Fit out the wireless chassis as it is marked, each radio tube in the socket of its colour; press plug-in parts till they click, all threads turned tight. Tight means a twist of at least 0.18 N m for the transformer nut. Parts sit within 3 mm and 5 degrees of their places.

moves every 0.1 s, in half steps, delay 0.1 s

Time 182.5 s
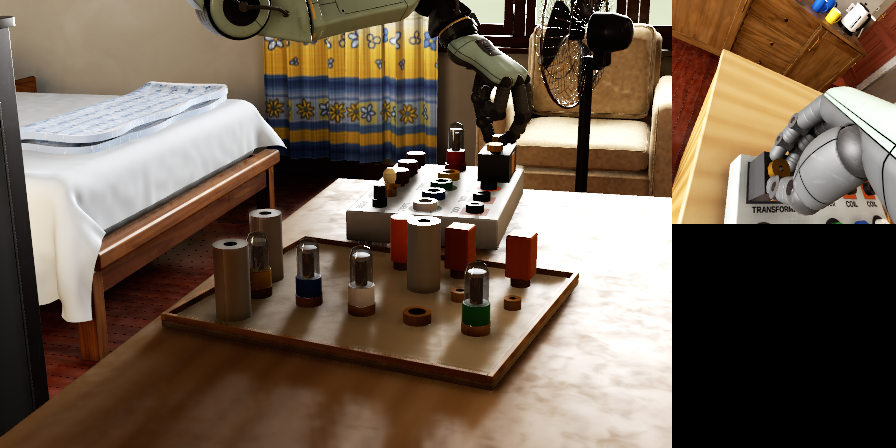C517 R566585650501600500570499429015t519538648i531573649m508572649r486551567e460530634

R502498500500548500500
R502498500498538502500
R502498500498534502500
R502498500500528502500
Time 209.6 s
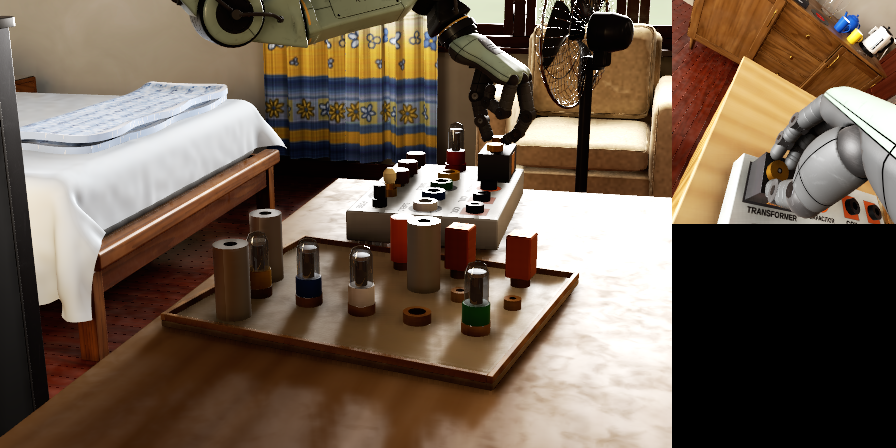C517 R566584650500600499588500452023t518534648i531576650m508575649r487552567e458533632

R500502498502434500500t501498500i500504500r500499506
R498502498502436500500r500499507
R500502498502440500500r500499506
R500502500502440500500r500498505
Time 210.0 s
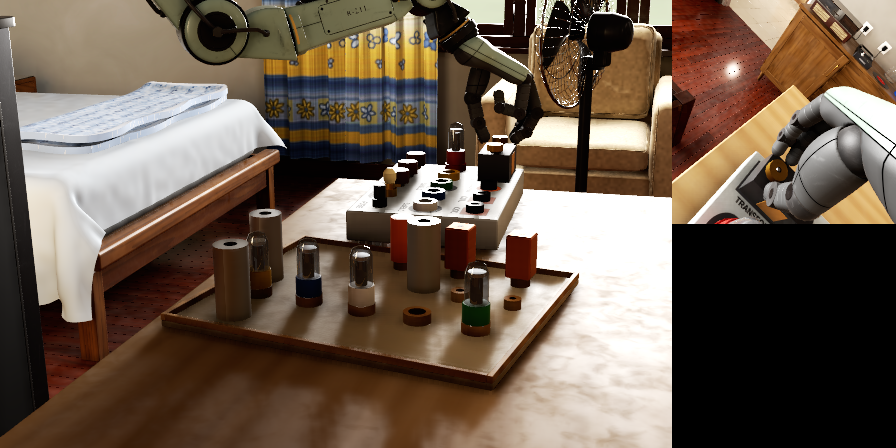C517 R566584650500600499600500499031t519531648i531581650m508581649r487550576e453538624

R500500500502440502500
R500500500502440502500
R500500500502440502500
R500502498500438502500
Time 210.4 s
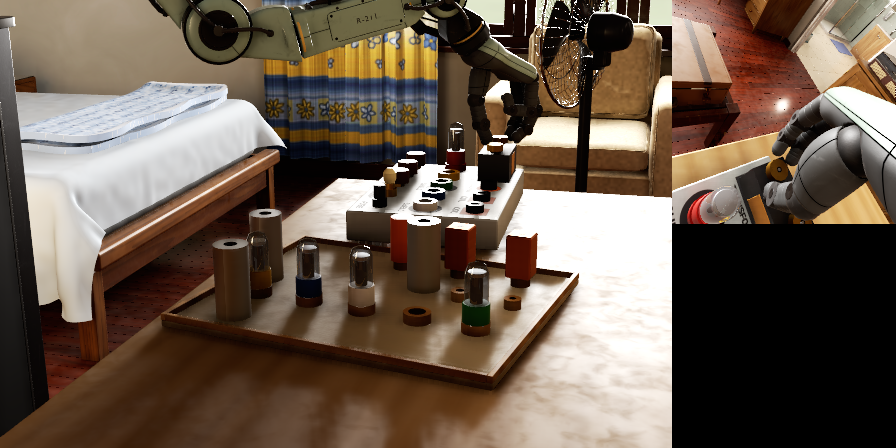C517 R566584650501600499590500544031t519531648i531581650m508581649r487548579e455537619

R500500498500436500500
R500500500502436502500
R500500500502440502500
R500500500502442502500
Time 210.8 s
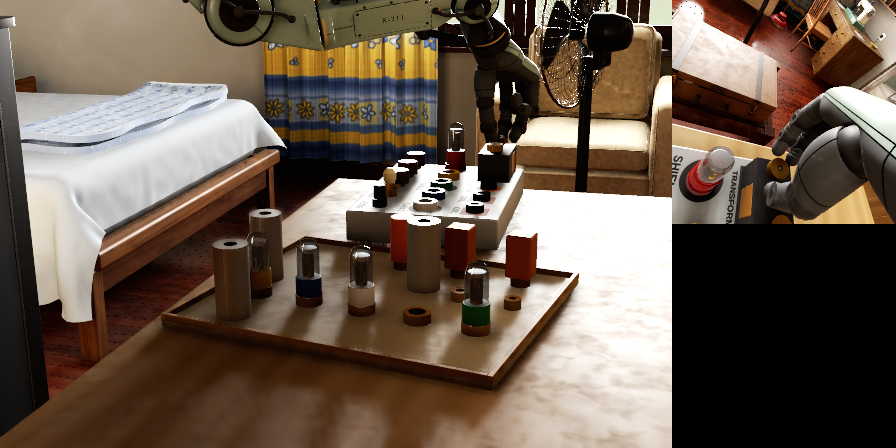C517 R566585649501600500559500581031t519531648i531581650m508581649r487548579e464530615

R498502500500452502500t500502500i500498500m500498500
R498500500500476502500t500504500i500495500m500496500
hold
Rt500504500i500495500m500496500
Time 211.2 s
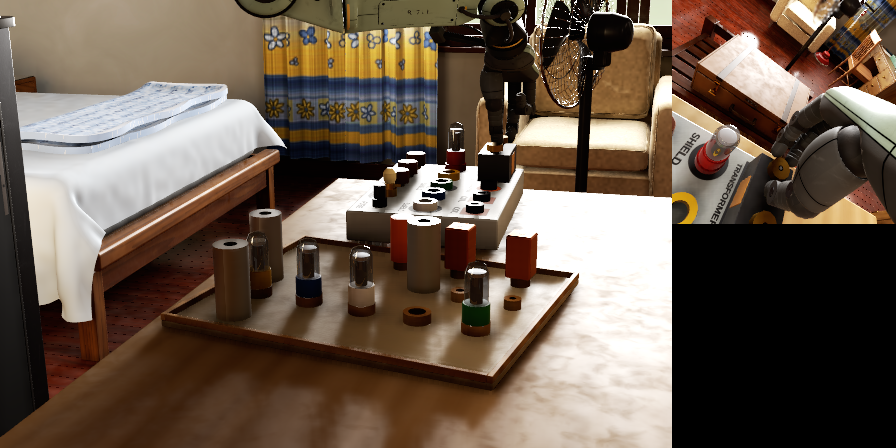C517 R566585649500600500535500594026t519533648i531578650m508578649r487548579e474520613

Rt500503500i500495500m500496500
Rt500503500i500498500m500496500
Rt500503500i500501499m500501500
Rt500499500i500499500m501500500
Rt500505499i499495499m500497499r500500499
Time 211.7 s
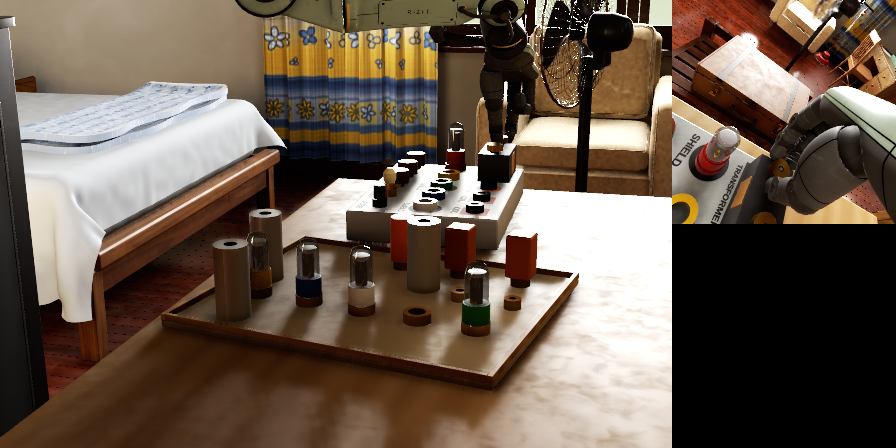C517 R566585650500600500535500594020t519537649i531576650m508575650r487548579e474520613

Rt501513496i498491498m500493497r500500497
Rt502519494i498488496m499490496r500500496
Rr500500496
R500498500500508500500r500500497
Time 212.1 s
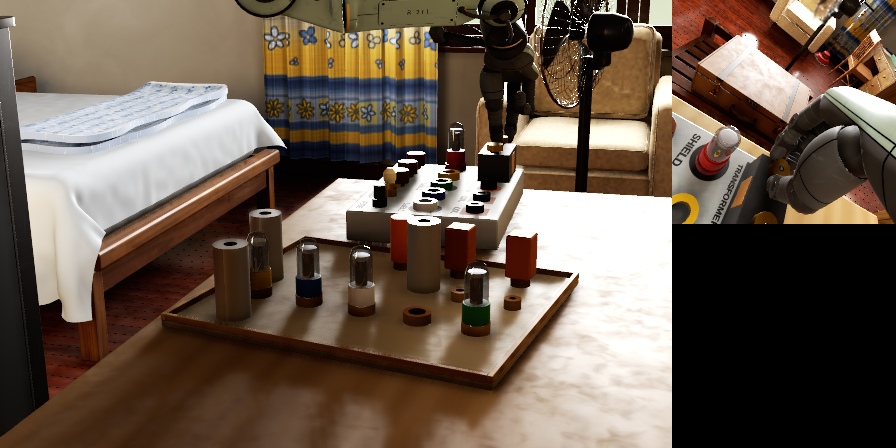C517 R566585650500600500535500594015t519539648i531573650m508573649r487548576e474520613

R500498500500526500500i498490497r500500497
R500498500500542498500r500501497
R500498500500548498500
R500498500500548500500r500501497
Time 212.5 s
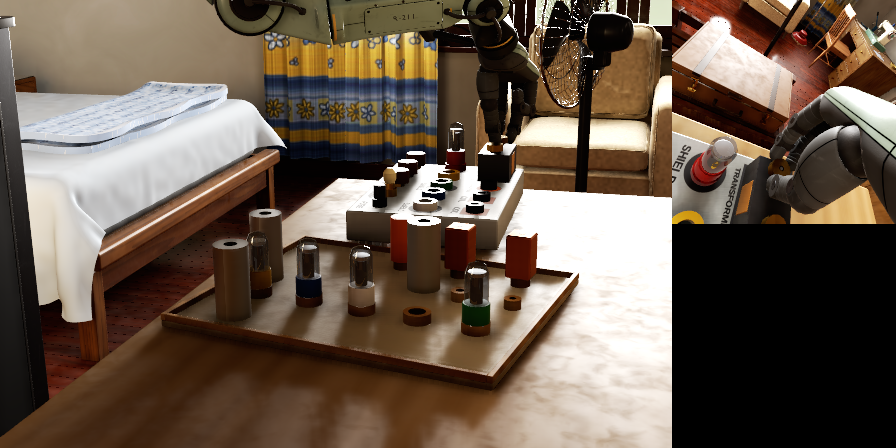C517 R566585650500600500556500583015t520539648i531573650m508573649r487549572e468527614

R500498500500548500500
R500498500500548500500r500501497
R500498500500548498500
R502498500500548498500
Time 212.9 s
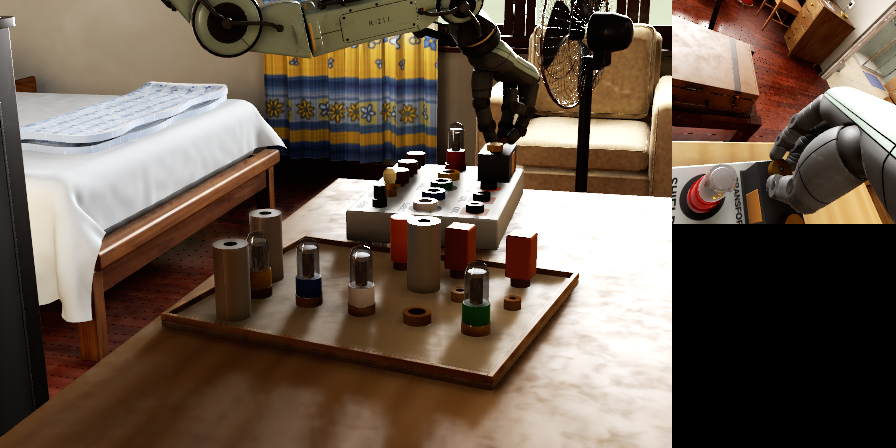C517 R565585650500600501582500557015t520539648i531573650m507573649r487550569e459534616

R502498500500548500500r500502499
R502498500498548500500
R502498502498550500500
R502498500500550500500
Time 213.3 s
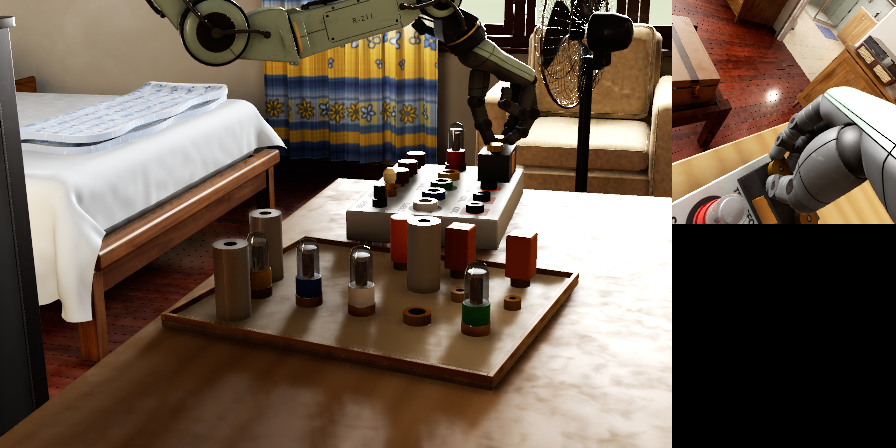C517 R566585650500600500597500523015t520539648i531573650m507572649r487552567e454538620

R502498500500548498500
R502498500498548500500
R502498500498548500500
R502498500500548500500t500518494m500494498
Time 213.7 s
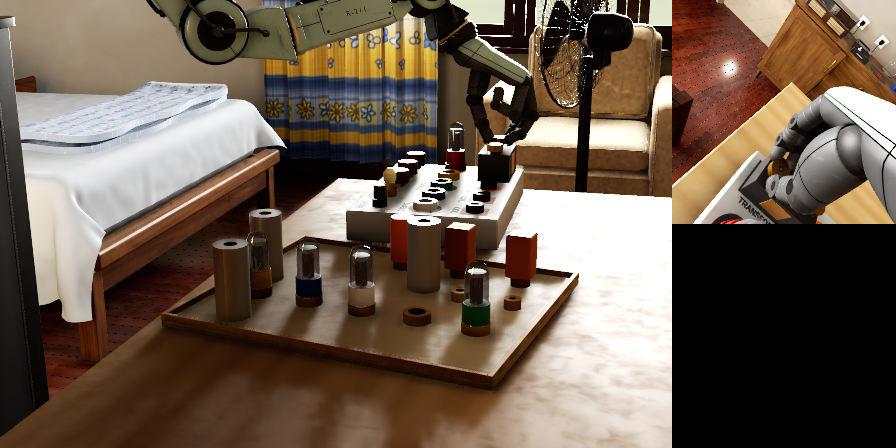C517 R566585650500600500599500486015t520538648i531572650m507572649r487552567e453538625

R502498500500548500500
R502498500498548500500
R502498500498548500500
R502498498500550500500
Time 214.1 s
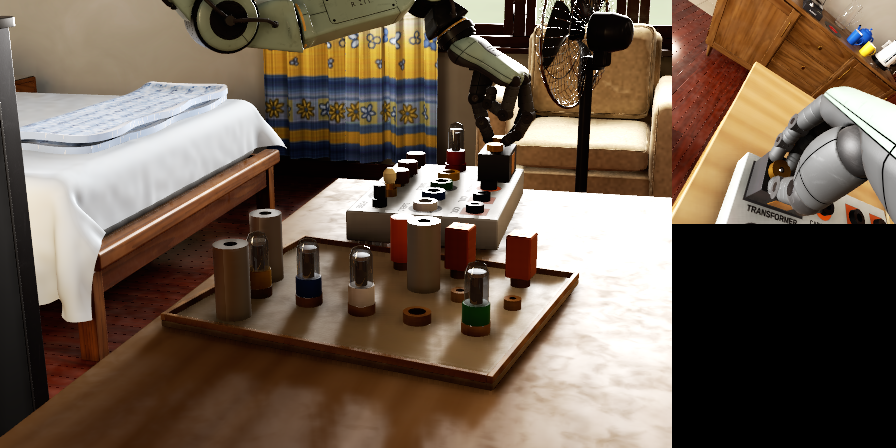C517 R566585650501600500587499451015t517538648i531572650m508573649r487552567e456535630

R502498498500550502500t505519494m500493497
R502498498498548502500
R502498498498548502500
R500498498500542502500
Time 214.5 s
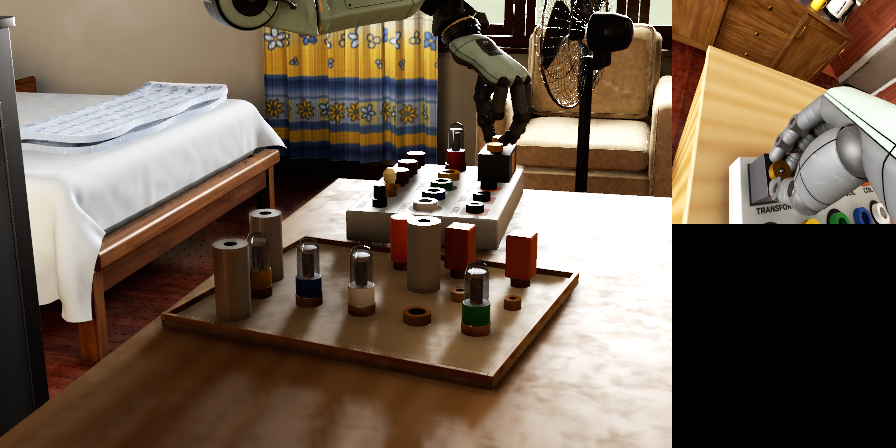C517 R566585650501600500563499423015t515538648i531571649m508573649r487552567e463527637

R500498498500524502500
R499498496t509519494m500491496
hold
hold
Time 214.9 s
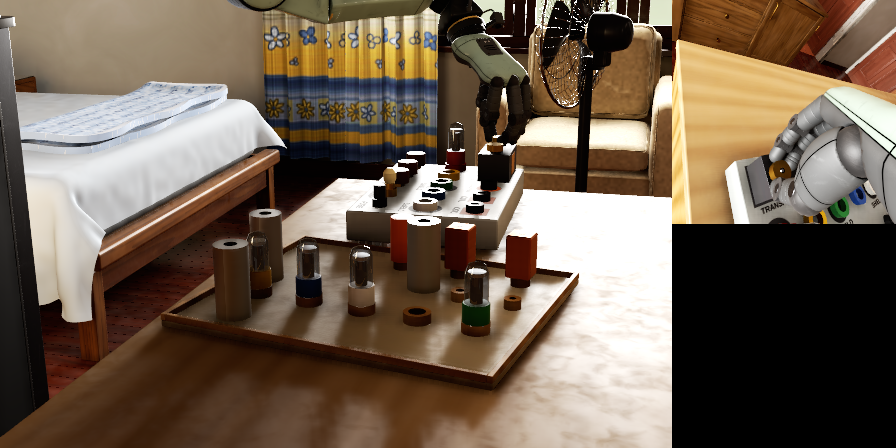C517 R566585650500600500551500414016t515538648i531571649m508573649r487552567e468520640

Rt506512497i499496499m499495498
R497496496500496500500t501502500i500499500m500499500
R497496496500476500500t499500500i500501500m500501500
R498498498500452502500t499500500
R498500498500440502500t500500499i500501500m500502500
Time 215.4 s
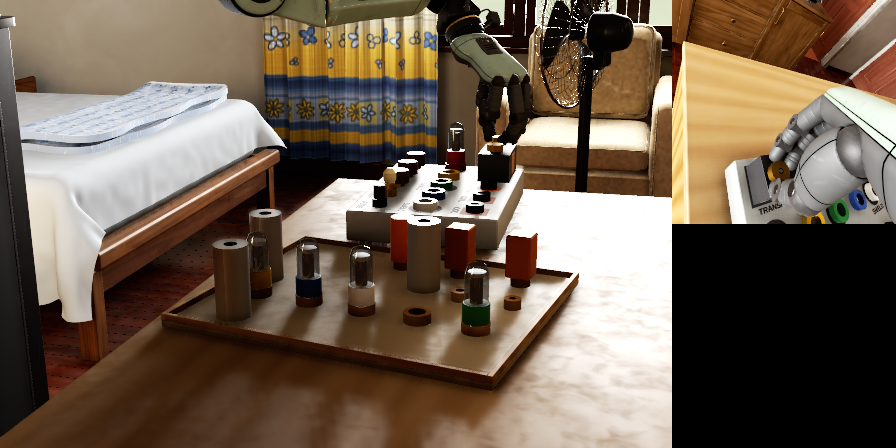C517 R566584650501600500558499419018t515536648i531572650m508574650r487552567e465523638

R497502496500434500500m500502500
R498504498500432500500t500497499i500504499m500504500
R498504498500434500500t502495500i500507500m500505500r500498505
R498502500502434500500t504495501i500507500r500498506
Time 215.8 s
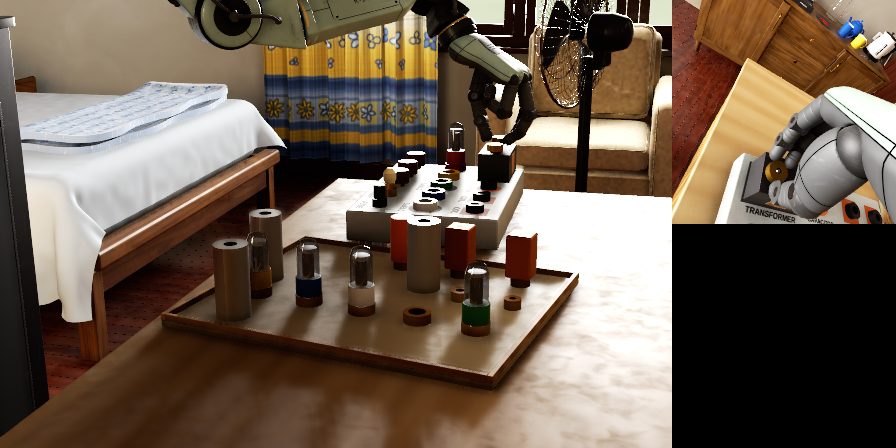C517 R566584650500600499589499455022t514534647i531574650m508577649r487552567e456534630

R500502498502436500500t504498501m500503500r500499506
R500502498502438500500t503500501r500499506
R498504500502438502500r500499506
R498502500502438502500t501501500r500499504
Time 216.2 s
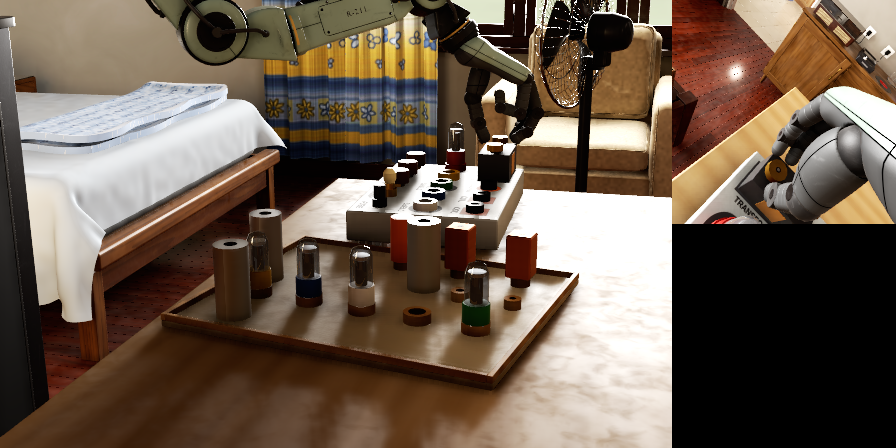C517 R566584649501600499600499502032t519530648i531581650m508581649r487550575e453538623

R500500500502438500500r500499502
R500500500502438500500
R498502500500452502500t500503500i500498500m500497500r500500501
R498502502502478502500t500504500i500496500m500496500
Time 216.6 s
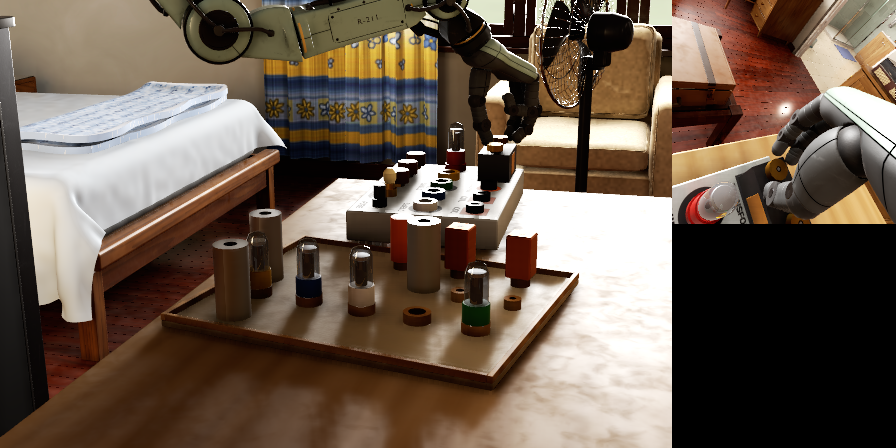C517 R566584649501600499588499548031t519531648i531581650m508581650r487548579e456537618

Rt500504500m500496500
Rt500504500i500496500m500496500
Rt500504500i500496500m500496500
Rt500499500i500496500m500496500
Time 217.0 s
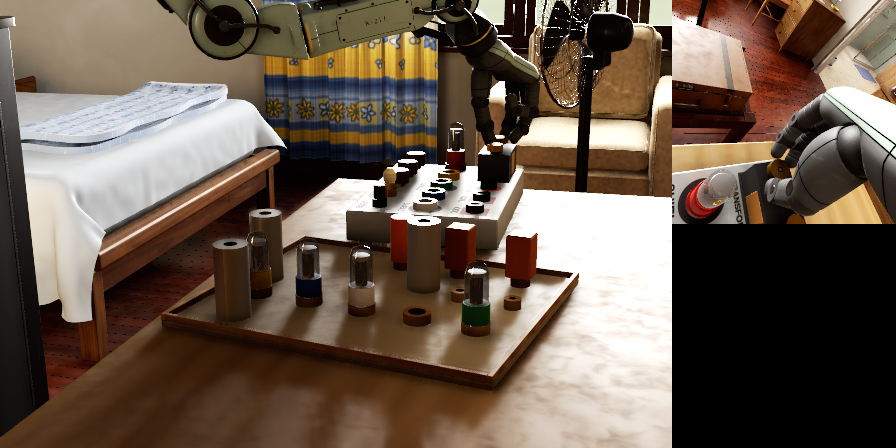C517 R566585650501600500583499556023t519535649i531577650m508577650r487549580e458535617

Ri500496500m500495500
Rt501506498i499498499m500498499r500500499
Rt502518495i498494498m499494497r500500497
Rt503528491i498489496m499490495r500500496
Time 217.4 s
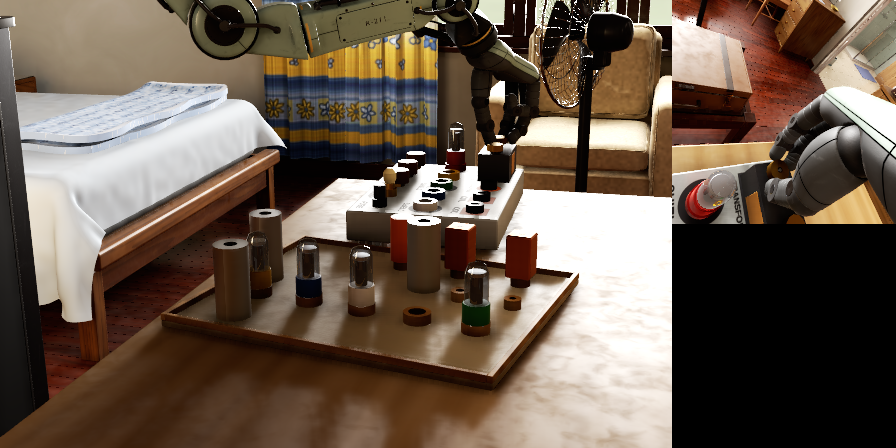C517 R566585650501600501583499556019t519535648i531574650m508573650r487549580e458535617

R500500498500510500500t503528490i498487495m499488494r500500496
R500500500498528500500m500487494r500500497
R500500502498542500500r500500497
R502498500500546500500r500500497
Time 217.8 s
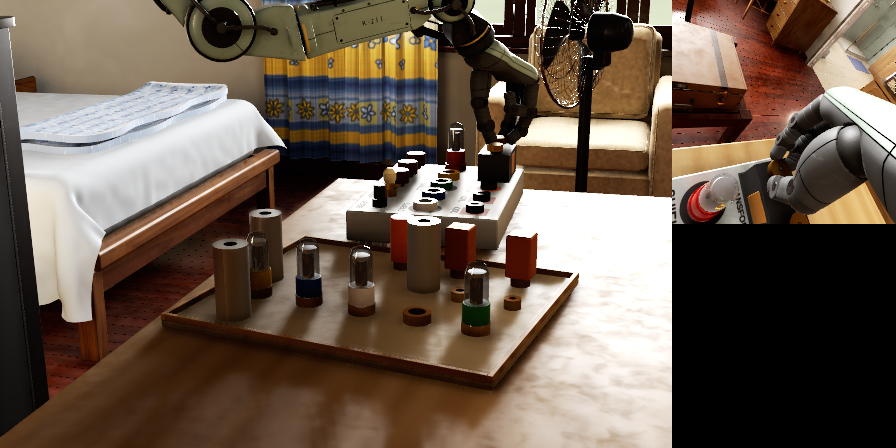C517 R565585650500600500588500547016t518538648i531573649m508573649r487549575e457536618

R502498500500546500500i498488496r500501497
R502500500500546500500t507527491m498485494r500501497
R502498500500534498500
R502498500498516498500t509526491m499487495r500501497
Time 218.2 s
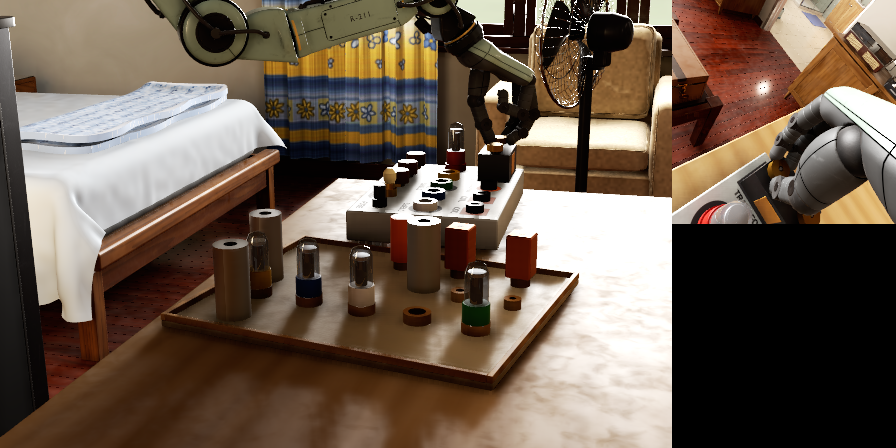C517 R565585650500600501599500514014t515539648i531572649m508573649r487550571e453538621

hold
hold
R502500500500518500500m500488494r499501499
R502500500500536500500
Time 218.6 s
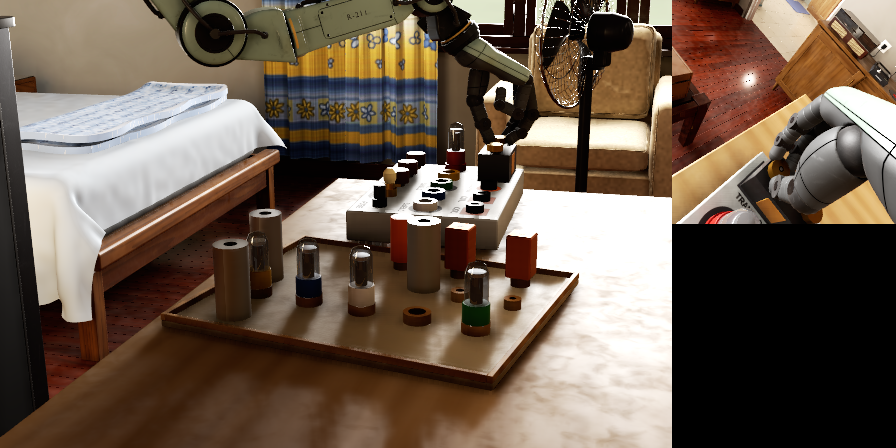C517 R565585650500600500600500507013t516539648i531571649m507572649r487551568e453539622

R502500500500542500500
R502500500500542500500t510526490
R502500498500544500500
R502498498500540500500
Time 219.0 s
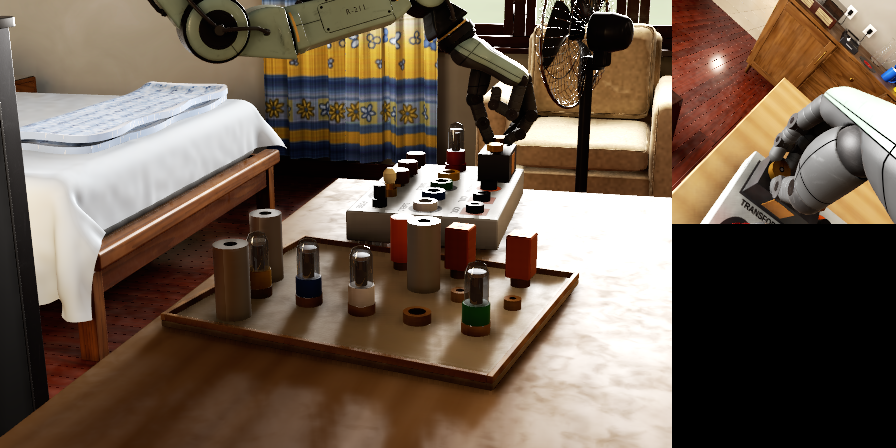C517 R566585650501600500598499478013t515539648i531571649m508573649r486552567e453537626

R502498498498526500500
hold
Rt512527491m499486494
hold
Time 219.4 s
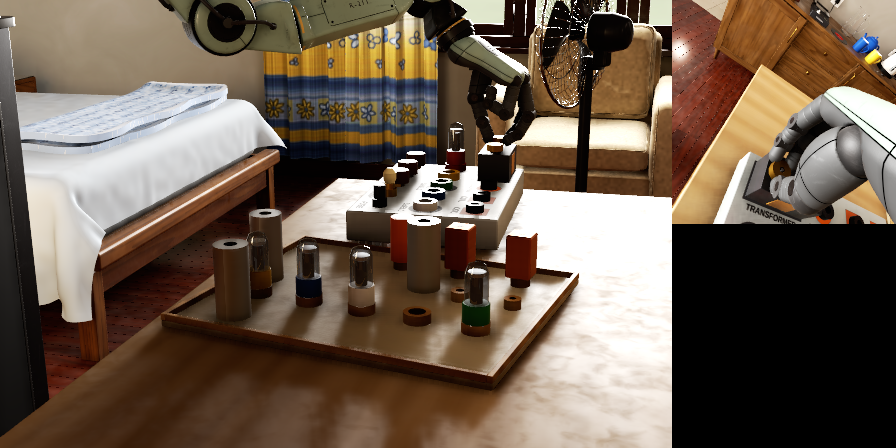C517 R566585650501600499592499460014t515539648i531570648m508574649r486552567e455535630

Rt510520494i498493498m500489496
Rt503507498i499498499m500496498
R503498493t500500499i500501500m501500500
Rt500499500m500501500
R501498496
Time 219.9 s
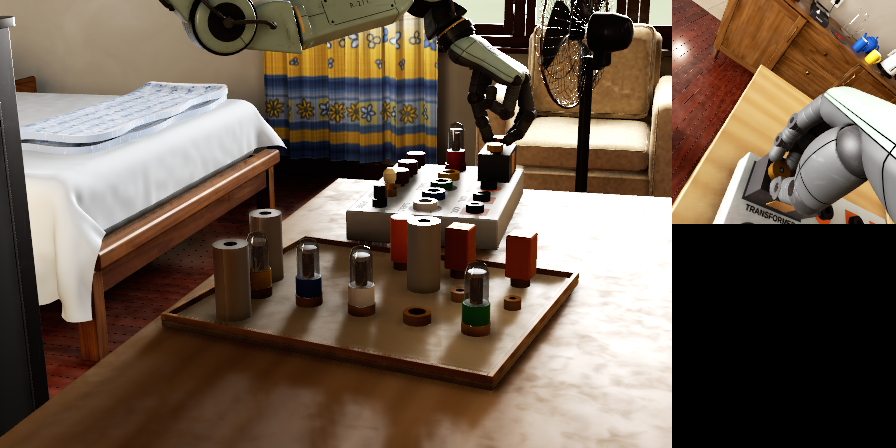C517 R566585650501600499592499460017t515537648i532572649m508574649r486552567e455535630

R500496498t500501500i500500499m500502500
R499494496t500500499i500503500m500503500
R496484493t502495499i500508500m500506500r500499503
R493476485t503498500i499504501m500502500r500498505
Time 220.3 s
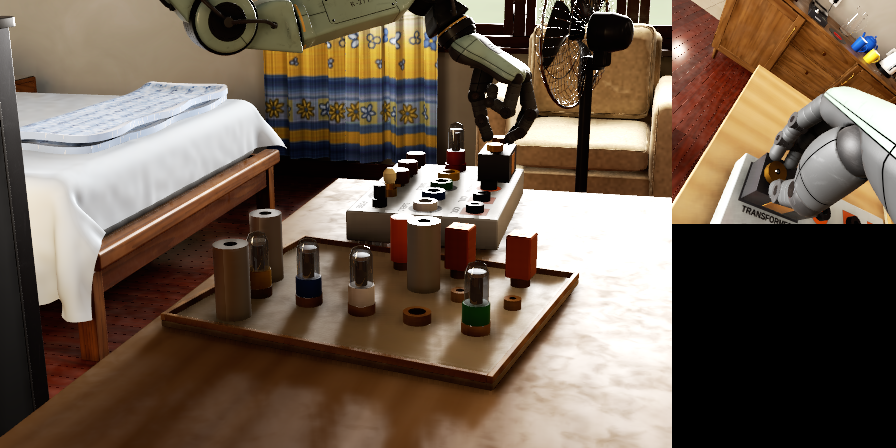C517 R566584649501600499591499459020t515535648i532573648m508576650r486552567e455535629

R483476467t503496501i499505501m500504500r501498507
R473482444t502495501i499507501m500506500r501499506
R463488428500498502500m500506500r500499506
R459492416t501496500m500504500r500499504
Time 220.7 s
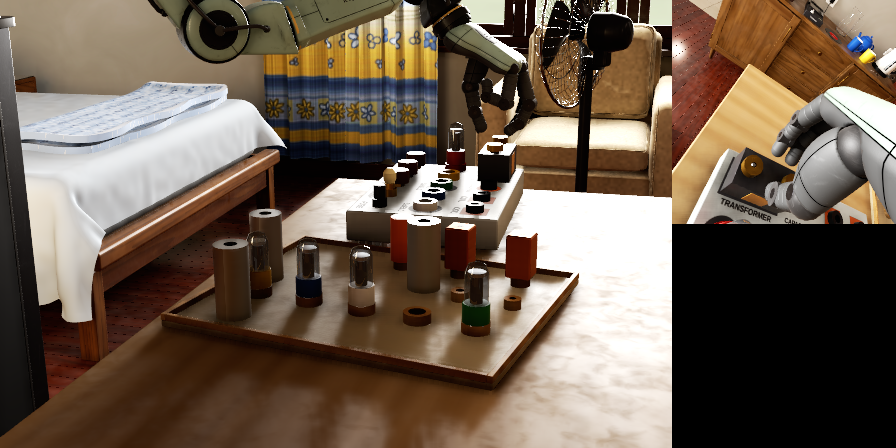C517 R562579642501600499591499459032t518530648i531581650m508582650r487549575e452539625

R458496410t501498500r500500503
R457498408
R456500409r500500501
R456500409500498500500
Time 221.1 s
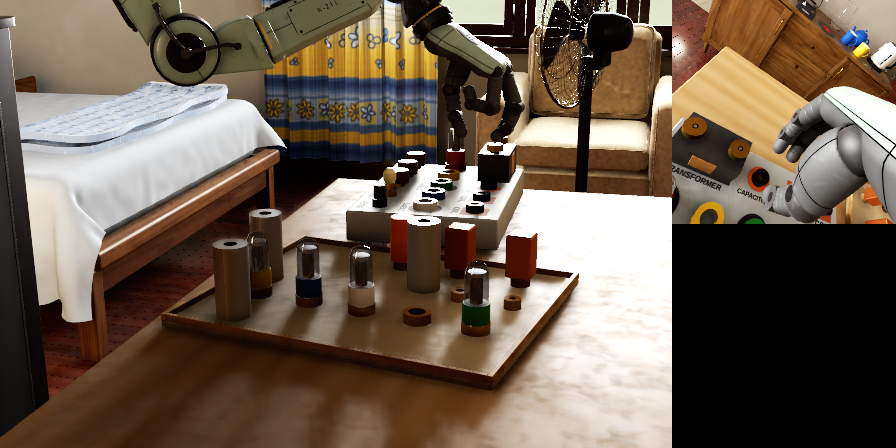C517 R553578623500600500592500460040t519527648i531585650m508586650r487549579e442546616

R456502409
R458502410
R458502410
R457504408
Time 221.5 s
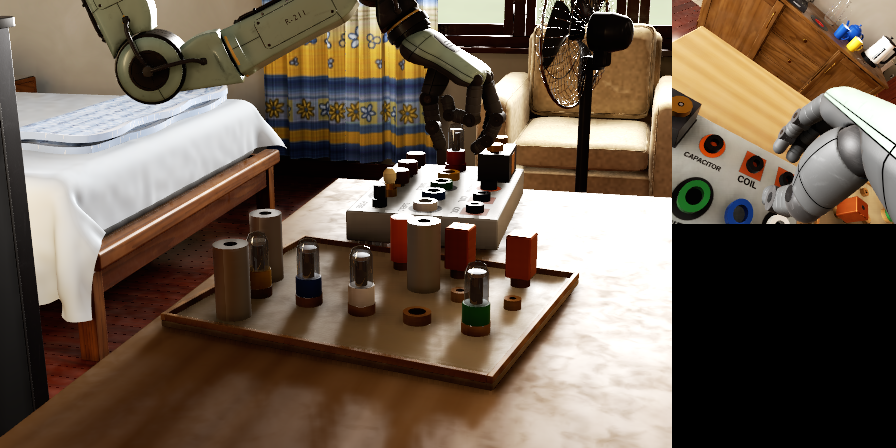C517 R543578602501600500592499461040t519527648i531585650m508586650r487548580e432550609

R456504409
R456504409
R458506412498498502500
R459506414
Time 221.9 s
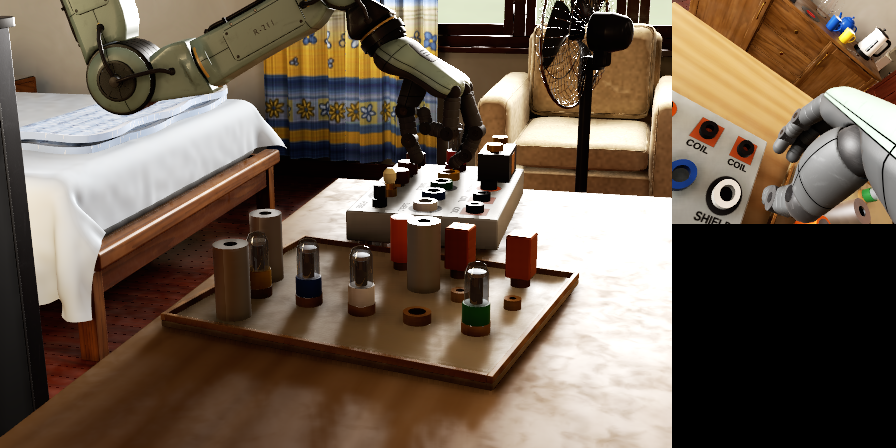C517 R533579582501600500592499461040t519527648i531585650m508586650r487548580e424553603

R462506422
R468506431500500500500
R472508442
R477510454
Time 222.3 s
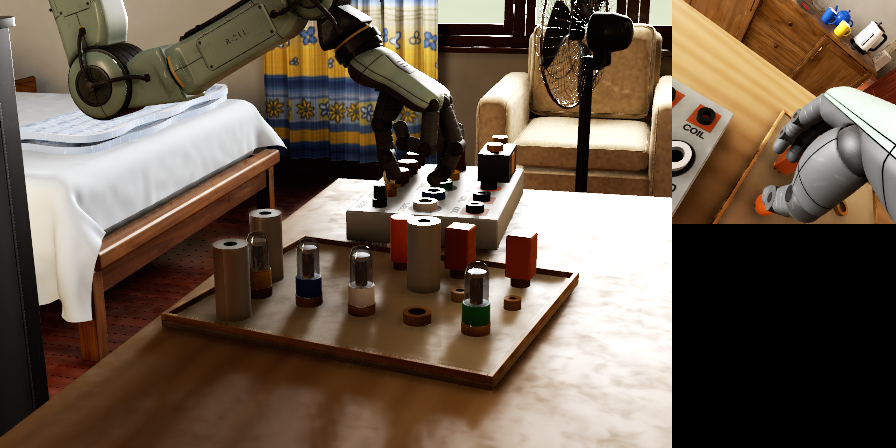C517 R524580565500600500593500462040t519527648i531585650m508586650r487548580e419554600

R486516470
R493518485
R497512496
hold
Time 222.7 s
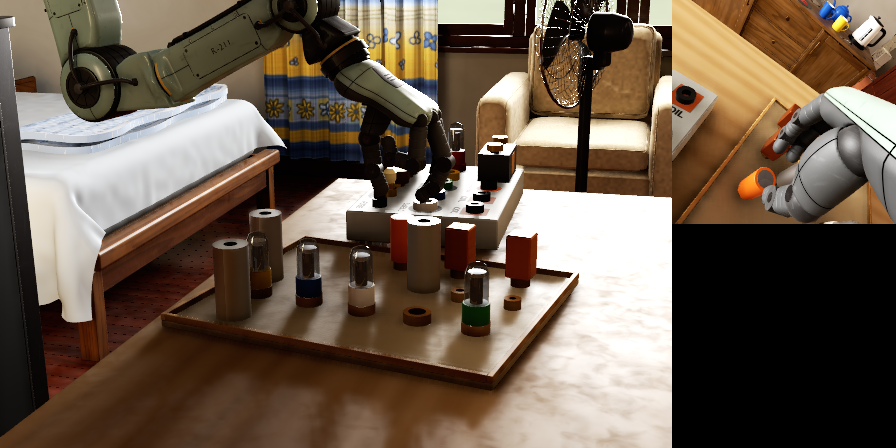C517 R521583557500600500593500462040t519527648i531585650m508586650r487548580e417554598

R500500500
hold
R500502500
R500514500
R500528502
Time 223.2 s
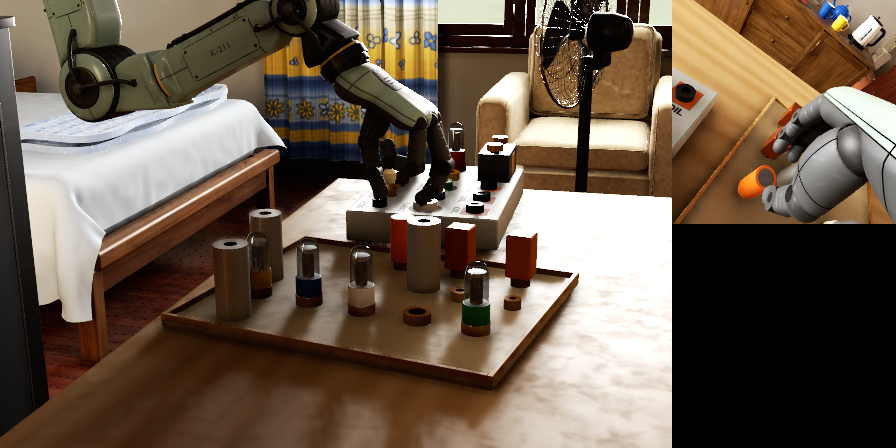C517 R521584557500600500593500462040t519527648i531585650m508586650r487548580e417554599

R500538502
R500540500t500501500i500498500m500499500
R500536500500500498500t500505500i500495500m500495500
R500526500i500495500
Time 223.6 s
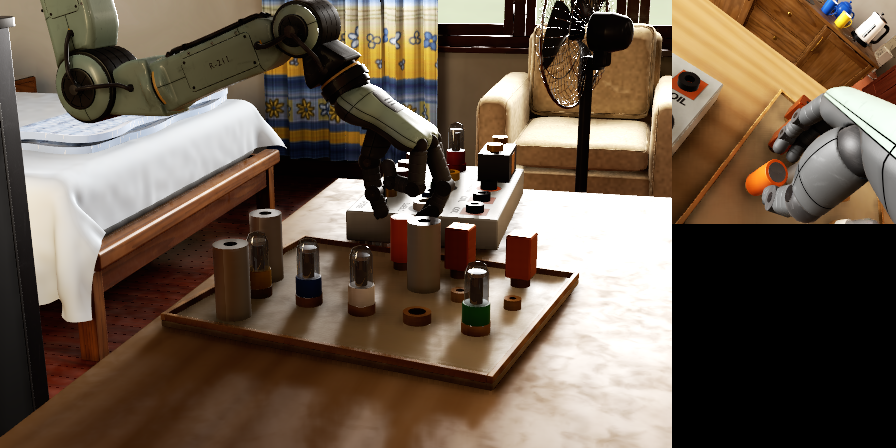C517 R521591558500600500593500462040t519527648i530585650m508586650r487548580e415555599

R500514500t500504500i500495500m500495500
Rt500504500i500495500m500495500
Ri500495500m500495500
Rt500499500i500499500m500495500
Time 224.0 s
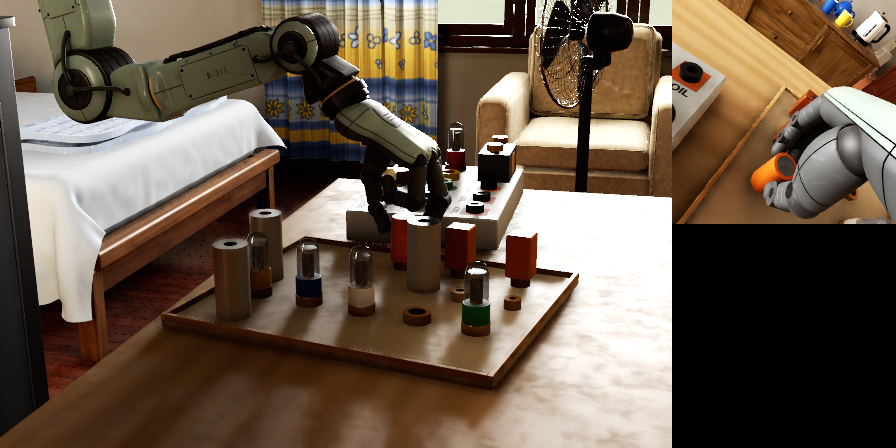C517 R521595557501600500593499462028t519532649i531578650m508579650r487548580e414555600

Rm500495500
Rt502514497i499493498m500495498r500500499
R500498500t503528492i498487496m499491496r500500496
R500484500t502525493i499489497m499492496
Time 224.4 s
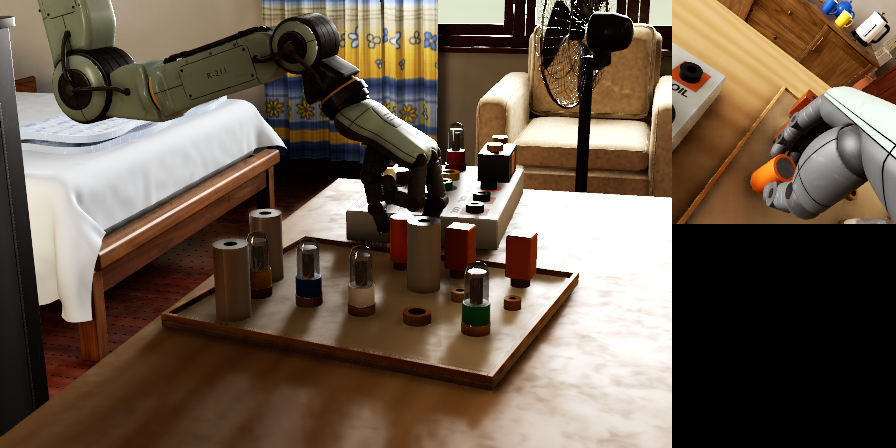C517 R521595557501600500593499462025t519531649i530576650m508575650r487548580e414555600

R503466504t502526492i498487496m499490495r500500496
R512460522500498500500i498486496r500500497
R525462542500494500500t503527491m500489495r500500497
R537466562500488500500t503530489i498484494m500488494r500501497
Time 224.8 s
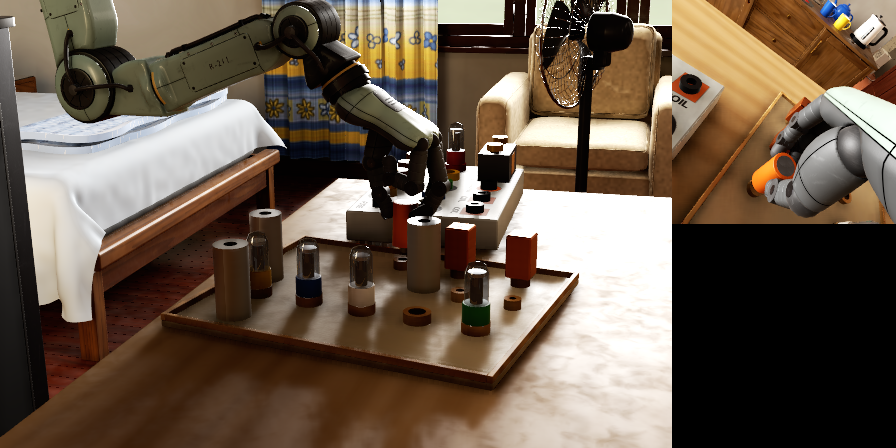C517 R522589560501600500593499463023t519534648i530576650m507575649r487549574e416555600

R543472575500484502500t504533488i498482494m500486494r500501497
R547476582500482502500t504535486i497481493m500485493r500501497
R547480584500480500500r500501497
R547482584502480500500t504535486
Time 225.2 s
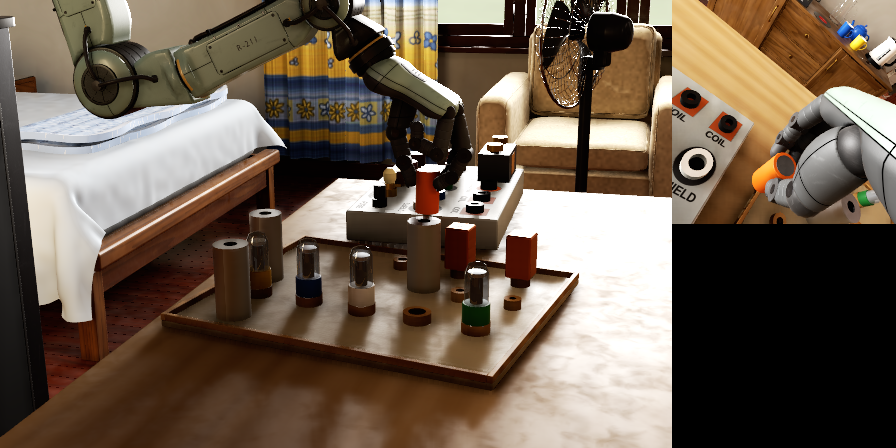C517 R531583575500600499596500473022t519535648i531576650m508575649r487550570e422553601

R547482584502480500500r500501498
R547484584502480498500
R547486584502480498500
R547488584500480500500
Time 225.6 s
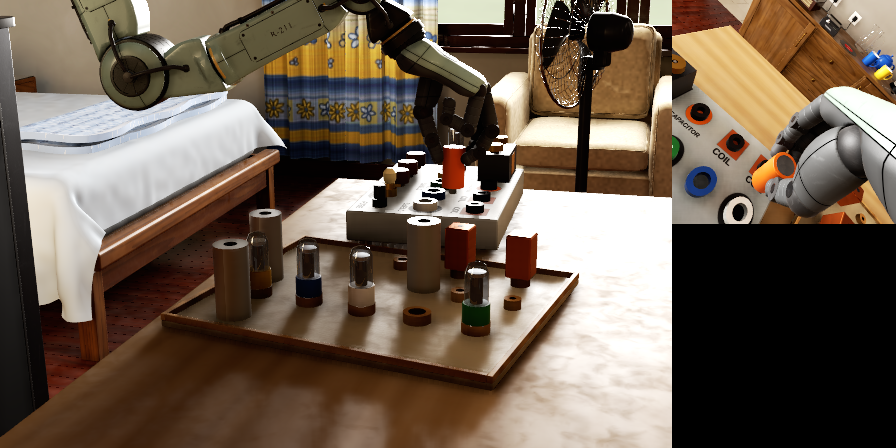C517 R542579594500600500599500488022t519535648i531576650m508575649r486551568e431551604

R546488581500482500500
R541494571502484500500
R535498562502484500500
R529504553502488498500
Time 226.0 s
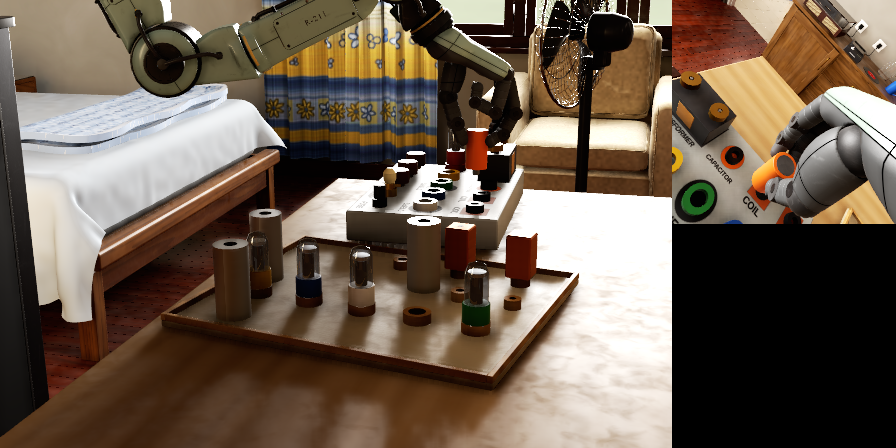C517 R552577612500600499600500502022t519535648i531576650m508575649r486551568e440547608

R525508542502494498500
R513516526
R506520511
hold
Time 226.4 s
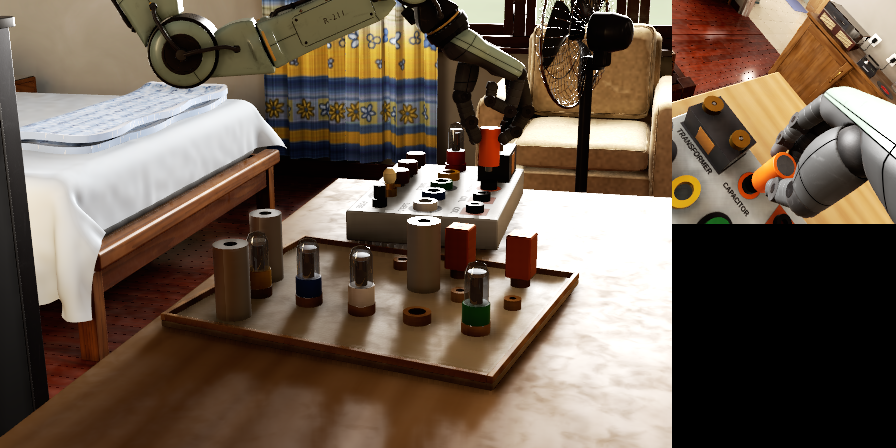C517 R558579621500600500600500508022t519535648i531576650m508575649r486551568e445544610

R500504500
hold
hold
R500502498502500498500
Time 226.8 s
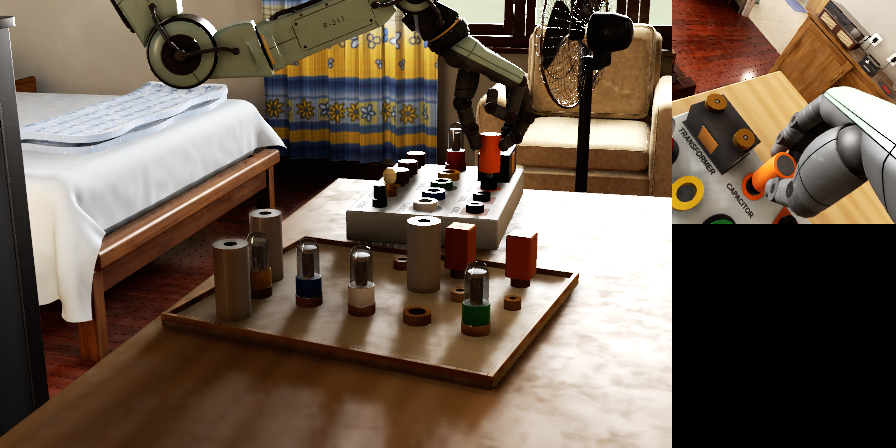C517 R558581622500600500600500508022t519535648i531576650m508575649r486551568e444545611

R497506495505500497500
R497508496
R500508498
R500508500
